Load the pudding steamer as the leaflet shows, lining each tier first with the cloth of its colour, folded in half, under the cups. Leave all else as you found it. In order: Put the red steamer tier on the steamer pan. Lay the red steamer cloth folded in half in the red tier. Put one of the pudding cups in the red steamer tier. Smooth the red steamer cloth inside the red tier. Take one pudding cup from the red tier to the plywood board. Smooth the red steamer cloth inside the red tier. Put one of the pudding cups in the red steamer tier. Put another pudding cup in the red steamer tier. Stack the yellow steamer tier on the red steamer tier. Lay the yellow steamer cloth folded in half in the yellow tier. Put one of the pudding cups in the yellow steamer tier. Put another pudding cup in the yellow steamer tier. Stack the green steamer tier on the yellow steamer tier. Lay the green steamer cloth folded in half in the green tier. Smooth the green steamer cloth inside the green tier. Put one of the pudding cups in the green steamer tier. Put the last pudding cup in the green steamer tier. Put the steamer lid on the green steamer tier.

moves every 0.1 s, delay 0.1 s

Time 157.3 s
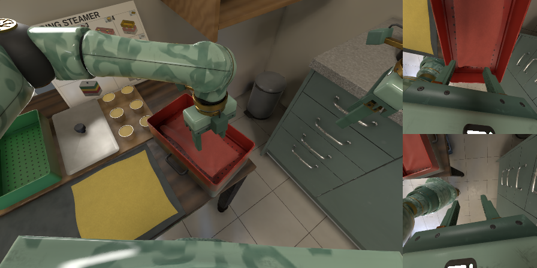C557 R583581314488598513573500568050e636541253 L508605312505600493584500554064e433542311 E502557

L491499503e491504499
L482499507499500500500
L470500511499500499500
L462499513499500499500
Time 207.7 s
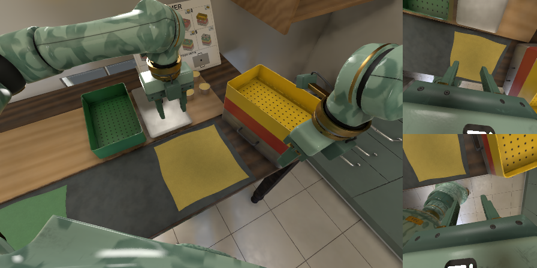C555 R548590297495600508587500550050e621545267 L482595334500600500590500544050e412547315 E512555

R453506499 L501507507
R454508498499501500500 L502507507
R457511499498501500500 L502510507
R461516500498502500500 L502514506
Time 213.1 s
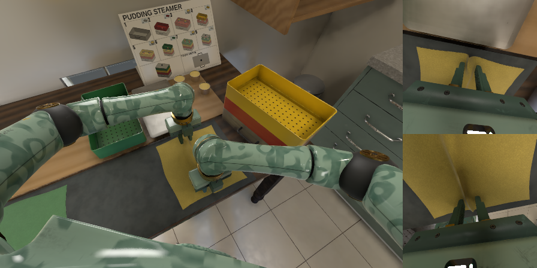C555 R508645299500600500590500543025e577580282 L487645344500600500590500543025e424577309 E512555

R500501500500500500493 L500501499500500500494
hold
hold
R500501500500500500494 L499501500500500500493
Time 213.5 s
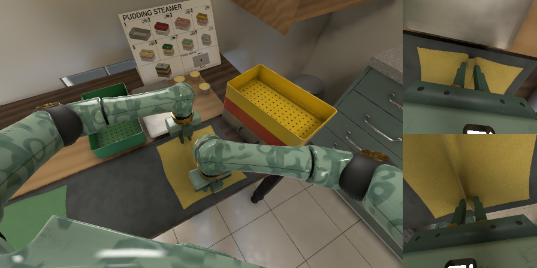C555 R507645299500600500590500543019e577580282 L487645344500600500590500543019e424577309 E512555

hold
R500501499500500500497
R500501499500500500495 L499501500499500500496
hold
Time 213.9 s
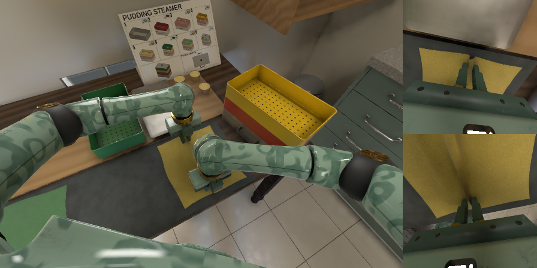C555 R507645299500600500590500543011e577580282 L487645344500600500590500543013e424577309 E512555

R500501500500500500497
L499502500500499500495
L500502500500499500495
L500502500
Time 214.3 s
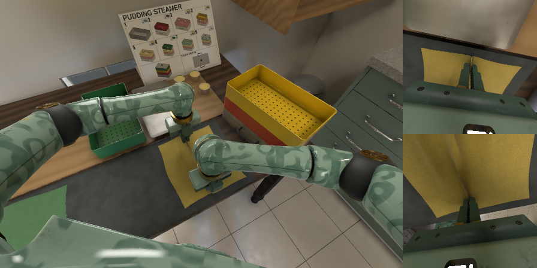C555 R507645299500600500590500543003e577580282 L487645345501600500590500543005e424577309 E512555

hold
hold
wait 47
R503499500500500500511
R505497502500500500522
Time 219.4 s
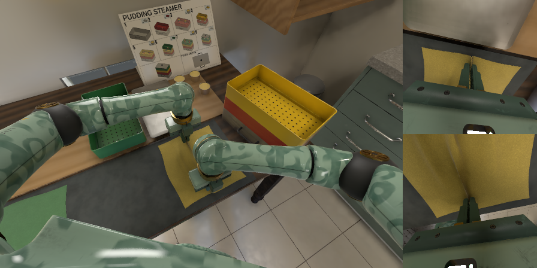C555 R507645299500600500590500543003e577580282 L487645344501600500590500543005e424577309 E512555

R506496503500500501500
R505498503499500502500
R503501501
R501503500e501505496
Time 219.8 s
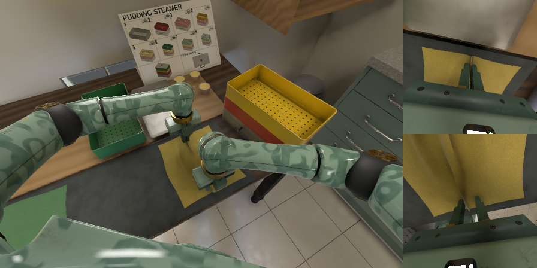C555 R510644300498600499590502543025e580579282 L487645344501600499590500543005e424577309 E512555

R500503500
R500502500
R500502500
R499502500500500500497 L500503499501500500490
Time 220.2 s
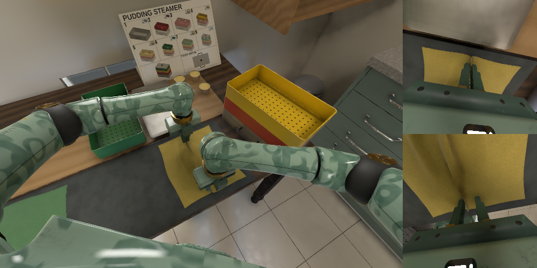C555 R510645300498600499590502543025e580581281 L487645345501600500590500543004e424577309 E512555

R498501499
R497501498500500500495
R497501499
R497501499500500501495 L501503500500500500500
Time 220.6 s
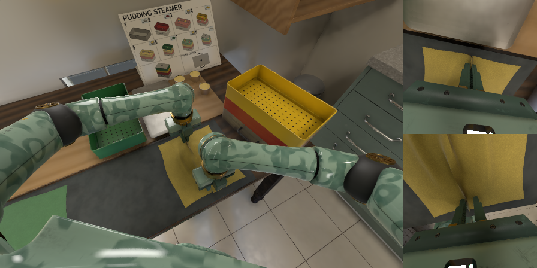C555 R510645300499600499590502543018e579581281 L487645344500600500590500543003e424577309 E512555

R496501498
R497501498500500500496
R497501498 L500503500500500500500
R497501498499500501497
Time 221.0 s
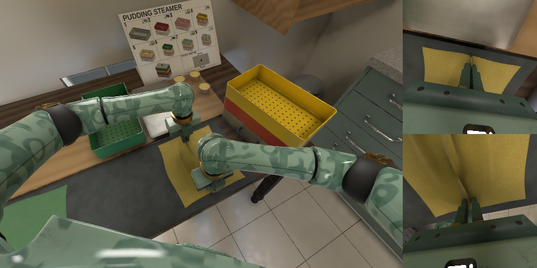C555 R509645300499600500590501543009e578581281 L487645344500600500590500543004e424577309 E512555

R497501498
R498501499500500500495
R498501499501500499500
R499501499501500499500
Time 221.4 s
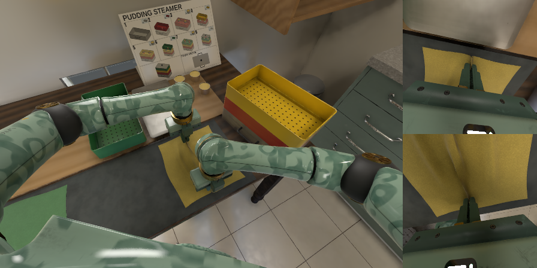C555 R508645299499600499590502543002e578581281 L486645344500600500590500543003e424577309 E512555

hold
hold
R499497499 L501499500
R499491499 L500493500
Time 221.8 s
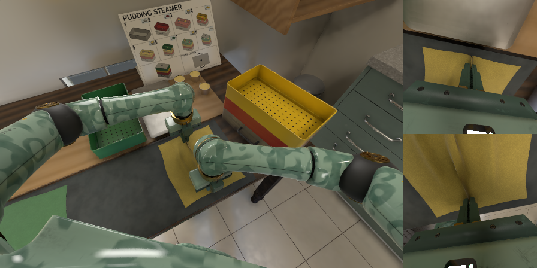C555 R508645299500600500590500543002e577581281 L486645344500600500590500543003e424577309 E512555

R500485501 L500487500
R500481500 L500481500
R500479499 L500478499
R500478499 L500478499e497493503
